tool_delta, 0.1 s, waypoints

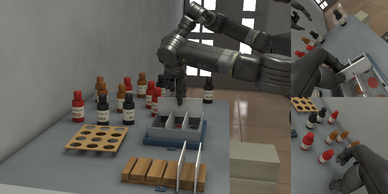R 111 259 1513, 0 100 0, -96 0 -30, 44, tips 15 17 124, 23 76 125, 6 76 125, -10 40 66, -21 39 60. L 123 341 1218, 4 100 4, -18 5 -98, 0, tips 15 -38 124, 24 -51 125, 6 -51 125, -10 -42 56, -22 -41 51. Base. Camera 1243, 1 26 97, 100 -2 0

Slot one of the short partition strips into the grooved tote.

R500500500500500500499t500500500i500500500m500500500r500500500l501500499 L501502533500499500500t501486495i498507497m499507497r500500500l501501501 B500500500
